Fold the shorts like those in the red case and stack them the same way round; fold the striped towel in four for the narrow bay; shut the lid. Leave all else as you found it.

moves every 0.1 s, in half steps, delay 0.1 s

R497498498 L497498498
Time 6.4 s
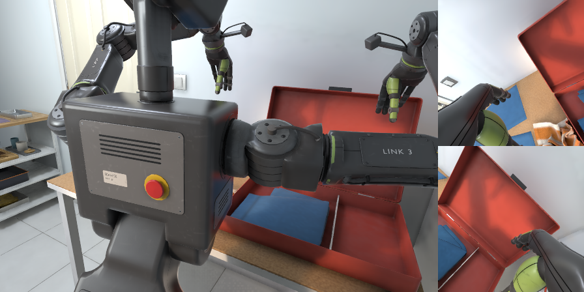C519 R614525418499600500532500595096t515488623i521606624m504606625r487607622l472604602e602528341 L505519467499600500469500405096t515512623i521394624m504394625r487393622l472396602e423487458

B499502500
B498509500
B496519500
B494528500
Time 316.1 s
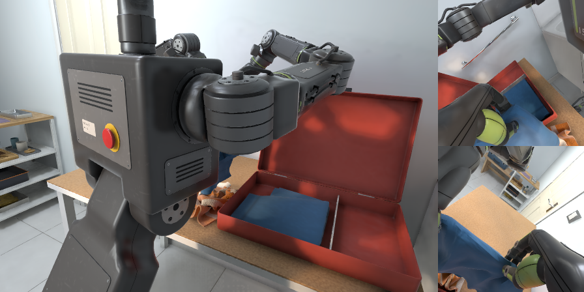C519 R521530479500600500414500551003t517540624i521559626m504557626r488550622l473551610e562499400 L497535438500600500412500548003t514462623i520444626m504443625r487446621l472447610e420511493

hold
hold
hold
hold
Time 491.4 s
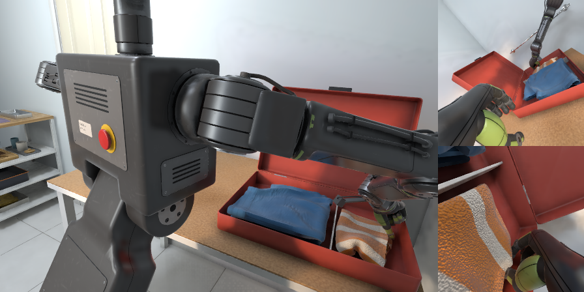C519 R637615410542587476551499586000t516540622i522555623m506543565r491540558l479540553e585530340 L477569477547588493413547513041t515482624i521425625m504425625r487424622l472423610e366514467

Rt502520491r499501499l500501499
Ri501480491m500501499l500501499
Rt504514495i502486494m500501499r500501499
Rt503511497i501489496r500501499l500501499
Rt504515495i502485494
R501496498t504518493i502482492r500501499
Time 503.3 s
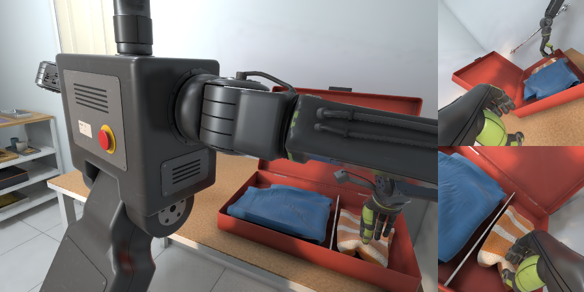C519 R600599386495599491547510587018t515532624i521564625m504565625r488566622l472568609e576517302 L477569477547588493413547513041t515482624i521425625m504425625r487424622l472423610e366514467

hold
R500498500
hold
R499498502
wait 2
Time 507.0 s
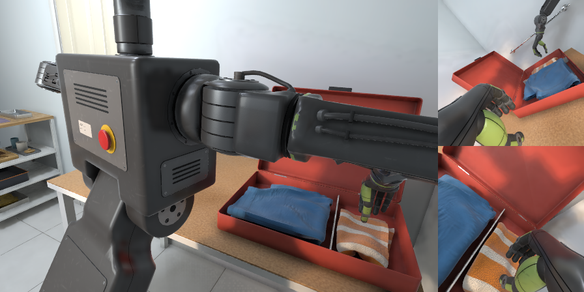C519 R602587397500600500548500588031t515524625i521570625m504570625r488571622l472573609e577516305 L477569477546588493413547513041t515482624i521425625m504425625r487424622l472423610e366514467

R503484514504500498500l500501500
R502490508
hold
hold
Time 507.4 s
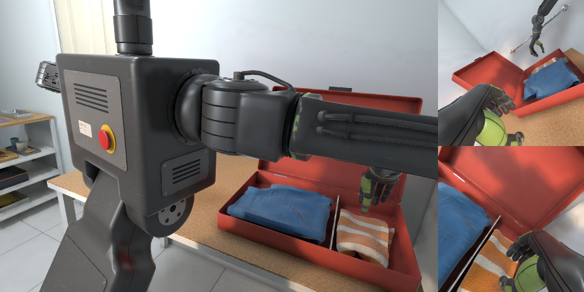C519 R603584401502600503548497588035t514522625i521572625m504572625r488572622l472574609e578516306 L477569477546588493413547513041t515482624i521425625m504425625r487424622l472423610e366514467

hold
hold
hold
R498500496
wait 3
R496480509502500497500
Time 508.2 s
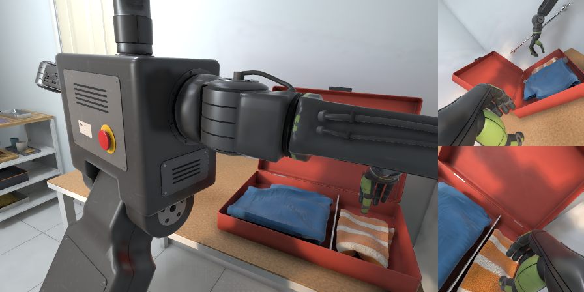C519 R603584401502600503548497588035t514522625i521572625m504572625r488572622l472574609e578516306 L477569477546588493413547513041t515482624i521425625m504425625r487424622l472423610e366514467

R493460522505500496500i500501500m500501500r500501500l500501500
R490440537508498495500
R489428546510498495500t501499500m500501500r500501500e511484519
R489422553510500495500r500501500e509480527
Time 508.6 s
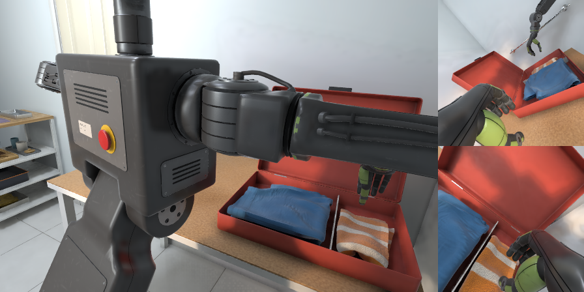C519 R603579404503600505548494588036t514521625i521572625m504572625r488573622l472575609e579515308 L477569477546588493413547513041t515482624i521425625m504425625r487424622l472423610e366514467

R491422554510500495500t500498500i500501500m500501500r500501500l500501500e514484530
R491424554510498495500t500499500e512486532
R493422555512498493500t500499500i500501500m500501500r500501500l500501500e513478539
R496424557512500493500e513476542
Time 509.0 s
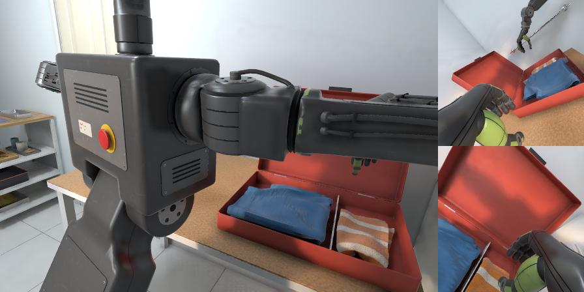C519 R601560418507599514546484587038t515520625i521573625m504573625r488574622l472576609e582511314 L477569477546588493413547513041t515482624i521425625m504425625r487424622l472423610e366514468

R495426559512500493500t500499500i500501500m500501500r500501500l500502500e513478546
R497426560512500493500r500501500e512480548
R498428561510500495500t500498500i500501500m500501500r500501500
R498428561510500495500t500499500m500501500r500501500
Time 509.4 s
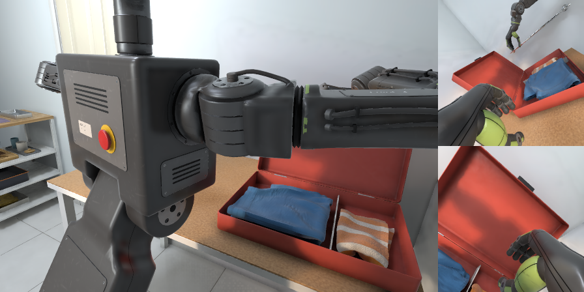C519 R600544431512597522545475586040t515519625i521574625m504574626r488575622l472577610e584506323 L477569477547588493413547513041t515482624i521425625m504425625r487424622l472423610e366514467

R498430561510500495500t500499500i500501500m500501500r500501500
R500430562510500495500t500499500m500501500r500501500
R501432565510500495500i500501500m500501500r500501500l501501500
R502434566512500493500t500499500i500501500r500501500
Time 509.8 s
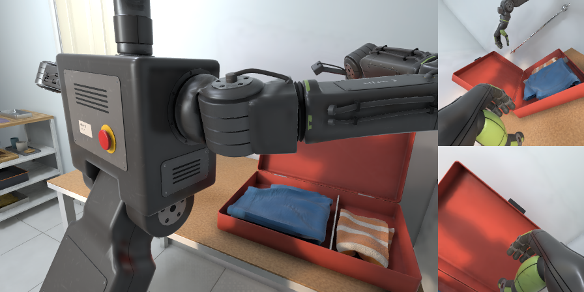C519 R601529446515594529544467584042t515518625i521575625m504576626r488576622l472578609e586502335 L477569477547588493413547513041t515482624i521425625m504425625r487424622l472423610e366514467

R504436567512500493500t500498500i500502500m500501500r500502500l500502500e495474559
R507440569514500493500m500501500e493474562
R511446574514500493500i500501500r500501500
R516454578512500493500
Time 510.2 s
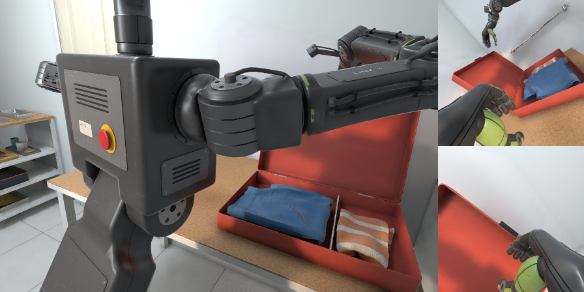C519 R602516461520591537542458580045t515517625i521577625m504577626r488578622l472580610e585496348 L477569477547588493413547513041t515482624i521425625m504425625r487424622l472423610e366514467

R519464577510500495500
R518472564510500495500
R514482545508500495500
R509492520
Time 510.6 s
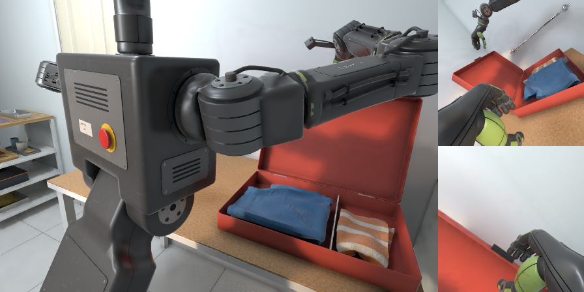C519 R606507478523587544540450577046t515516625i521577625m504577626r488578622l472580610e581494364 L477569477547588493413547513041t515482624i521425625m504425625r487424622l472423610e366514467

hold
hold
hold
hold
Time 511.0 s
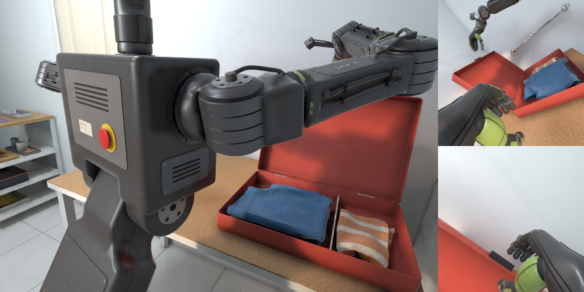C519 R607506481524586545540449576046t515516625i521577625m504577626r488578622l472580610e581495366 L477569477547588493413547513041t515482624i521425625m504425625r487424622l472423610e366514467

hold
hold
hold
R501496496
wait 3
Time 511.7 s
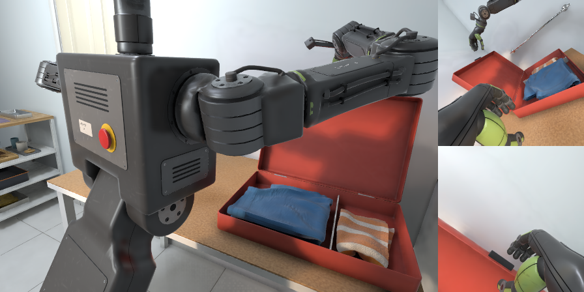C519 R607506481524586545540449576046t515516625i521577625m504577626r488578622l472580610e581495366 L477569477547588493413547513041t515482624i521425625m504425625r487424622l472423610e366514467

R505500503
R510502511
R515506522
R517508528
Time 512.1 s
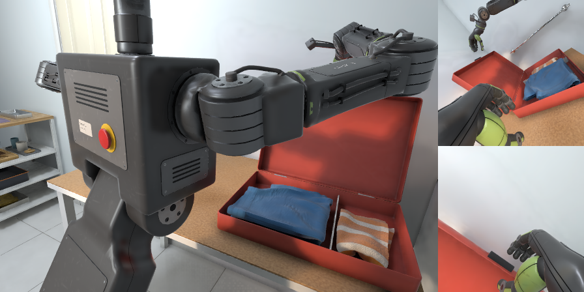C519 R609507483524586545540449576046t515516625i521577625m504577626r488578622l472580610e580495368 L477569477547588493413547513041t515482624i521425625m504425625r487424622l472423610e366514467

R519508529
R519508526e484504535
R519512526e482502538
R517514525
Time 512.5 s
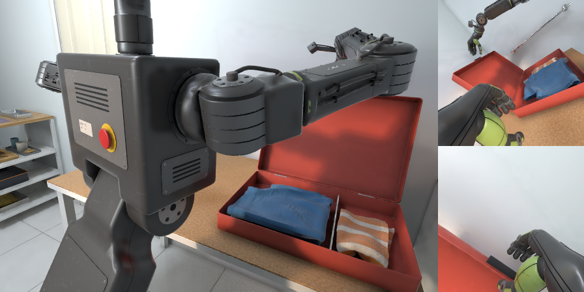C519 R613510490524586545540449576046t515516625i521577625m504577626r488578622l472580610e577496376 L477569477547588493413547513041t515482624i521425625m504425625r487424622l472423610e366514467

R515522522497500501500
R512528518493500503500
R506532509491500506500
R501532498491500506500
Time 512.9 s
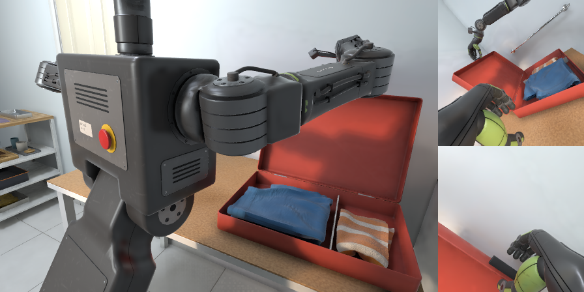C519 R616515495522588542540452578046t515516625i521577625m504577626r488578622l472580610e573498384 L477569477547588493413547513041t515482624i521425625m504425625r487424622l472423610e366514467

R497526491493502503500
R496518488496502502500
R498506489497500501500
hold
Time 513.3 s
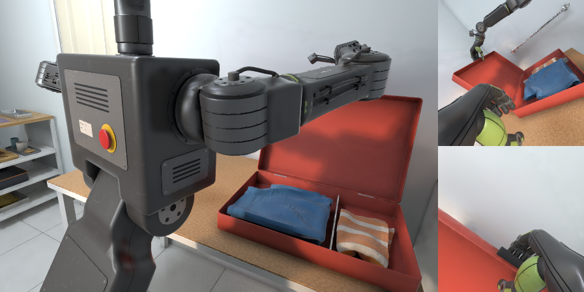C519 R615521494520590538542457580046t515516625i521577625m504577626r488578622l472580610e573500385 L477569477547588493413547513041t515482624i521425625m504425625r487424622l472423610e366514467

hold
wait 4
R499496494
hold
hold
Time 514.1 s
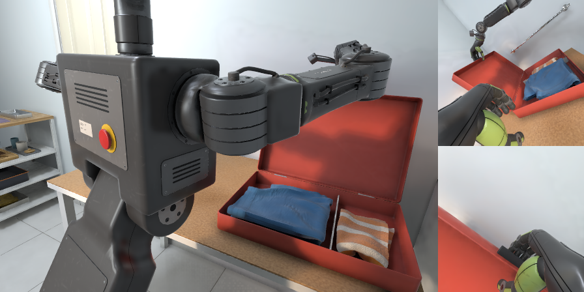C519 R615521494520591537542458580046t515516625i521577625m504577626r488578622l472580610e573500385 L477569477547588493413547513041t515482624i521425625m504425625r487424622l472423610e366514467

hold
R497498491499500502500
R492496483t500501500i500499500
R491490477496500502500
R489488473495500504500m500499500r500499500l500499500
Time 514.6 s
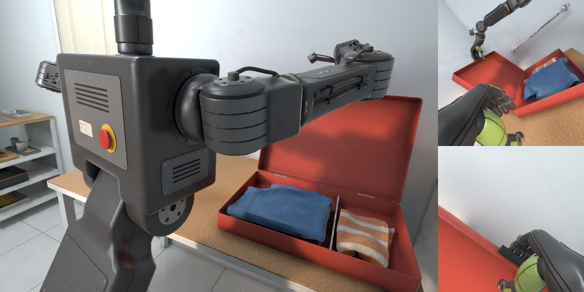C519 R614520493520591537542458581046t515516625i521577625m504577626r488578622l472580610e574500383 L477569477547588493413547513041t515482624i521425625m504425625r487424622l472423610e366514467

R485484471493500503500
R486482467492500505500t500502500r500494500l500496500
R482480465491500506500t500501500i500498500m500499500r500498500l500499500
R482482462490500505500t500501500i500499500l500499500
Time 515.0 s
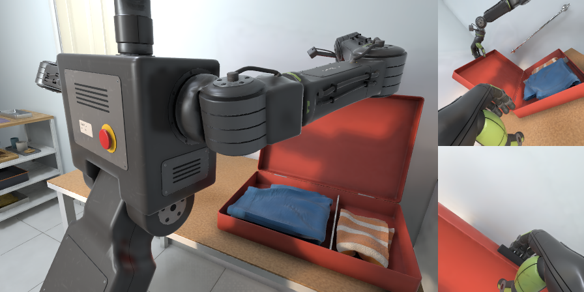C519 R612518488518593533543462582044t515517625i521577625m504576626r488577622l472579609e576497379 L477569477547588493413547513041t515482624i521425625m504425625r487424622l472423610e366514467

R482482462490500505500t500506499i500497499m500498499r500499500
R480482461490500505500t501510498i500495499m500497499l500498500e503476481
R480484461490500505500t501515497i500492499m500495499
R480484461490500505500t501510498i500495499r500498499l500494500
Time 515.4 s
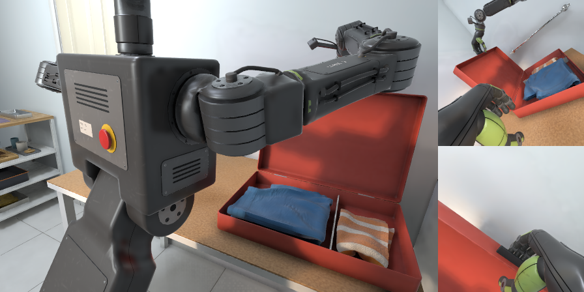C519 R607515480513596525544471585036t515523624i521574625m504574625r488575622l472577610e577493374 L477569477547588493413547513041t515482624i521425625m504425625r487424622l472423610e366514467

R484488463490500505500t499494502i500501501m500500501r500498500l500499500
R486490467492500505500t499490502m500501501
R487492472492500505500l500501500
R490494479493500503500
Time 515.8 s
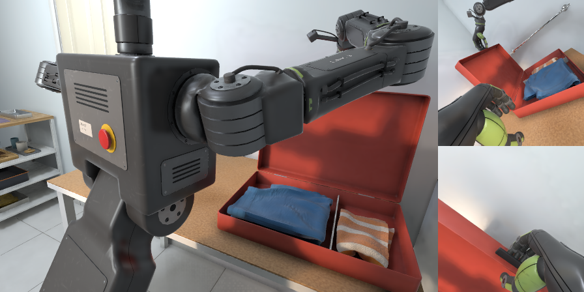C519 R603512472510598518545479587032t515525624i521572625m504572625r488573622l472574610e578490369 L477569477547588493413547513041t515482624i521425625m504425625r487424622l472423610e366514467

R494496487
Ri500499500
hold
hold
R501494496495500504500t500502500i500498500m500499500r500497500l500498500
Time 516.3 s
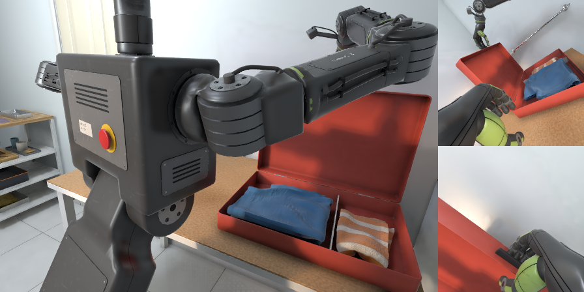C519 R602512470509598515546482587035t515522624i521572626m504572626r488573622l472574610e579489368 L477569477547588493413547513041t515482624i521425625m504425625r487424622l472423610e366514467

R501492496490500505500t501507499i500495499m500497499r500494500l500494500
R501490498488500507500t501512498i500493499m500496499
R500492500488500507500t501511498i500494499m500496499r500495500l501495500
R500494500490500505500t501511497i500493498m500496499r500496500l501497500
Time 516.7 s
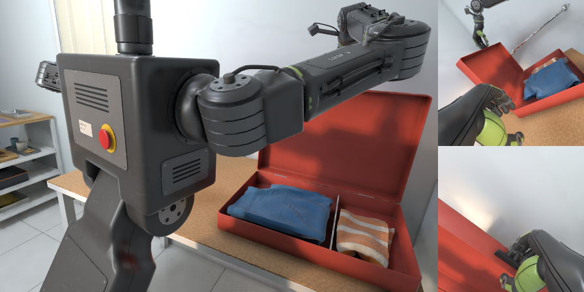C519 R602511469505599509546489588025t516528623i521568625m504570625r488568622l472569610e577488372 L477569477547588493413547513041t515482624i521425625m504425625r487424622l472423610e366514467

R498494499493500503500t500505499i500496499m500498500
R499494497496500502500t500504499i500497499m500498500
R501496496t500503500i500498500
Rt500506498i499495499m500496499r500497500l500497500
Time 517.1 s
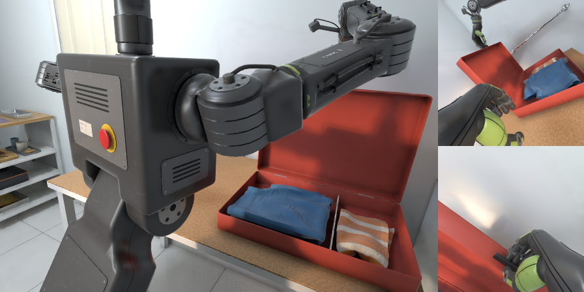C519 R602510470502600504546496589012t516537621i521563624m504566624r488564622l473566610e574487376 L477569477547588493413547513041t515482624i521425625m504425625r487424622l472423610e366514467

Ri499495499m500496499l500496500
Rt500501500i500497500m500497500r500496500l500496500
Rt500503499i500496499m500498500
hold
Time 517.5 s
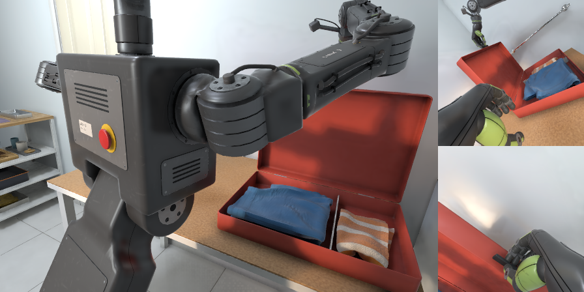C519 R602510470502600503546496589005t516541620i520560624m504562624r488561622l473563610e574487376 L477569477547588493413547513041t515482624i521425625m504425625r487424622l472423610e366514467

Rt500505499i500495499m500498500r500498500l500498500
hold
Rt500505499m500498500
Rt501506498i500494498m500498499r500496499l500498500
Rt501507498m500497499
Rm500498500
R502500497
R502502497i499494499l500499500
Rt500508497m500498499
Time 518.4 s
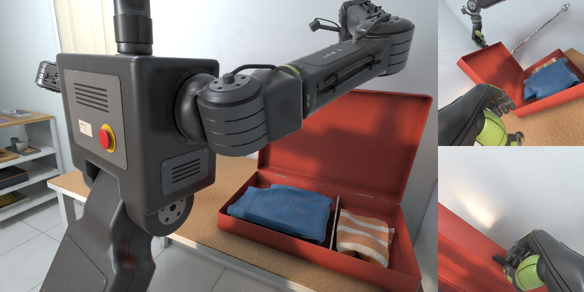C519 R602510470502600504546496589002t516542621i521558624m504559624r487558622l473559610e574487376 L477569477547588493413547513041t515482624i521425625m504425625r487424622l472423610e366514467

Ri499493498l500499500
Rt501509497m500497500l500499500
hold
R500502493t500505499i500497499m500499500r500498499
R498500489501500498500t500500499i500501500m500500499r500501500l500501500
R497500486505500496500t500498500i500502500m500503499r500502500l500503500
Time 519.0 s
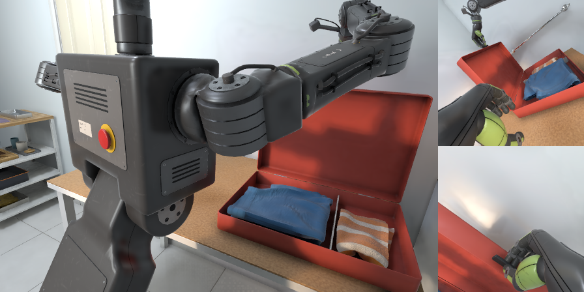C519 R602510469502600504546496589002t516541622i520558625m504559625r487558622l473557610e574487376 L477569477547588493413547513041t515482624i521425625m504425625r487424622l472423610e366514467

R497502486512502493500r500502500
R497502486517502492500m500501500r500501500l500501500
R494502487517500492500m500499500
R493500488514498493500t499495502i501501500m500502501r500499499l500502500
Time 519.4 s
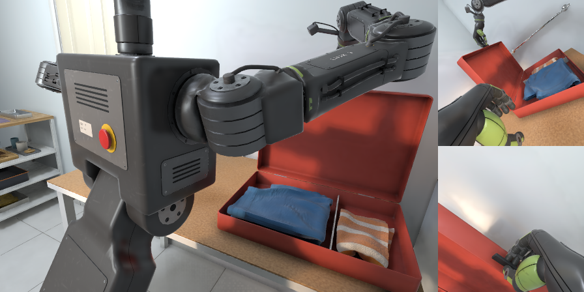C519 R601511468507599513546485587006t516539622i520560625m504561624r487560622l473560610e578488369 L477569477547588493413547513041t515482624i521425625m504425625r487424622l472423610e366514467

R495498492512498496500t500502500i500497499m501501500e508502477
R497498493509500497500t500506499i500495499m501499500r500497500l500500499
R497498493t501512496i500493498m500497499
R499496494504500498500
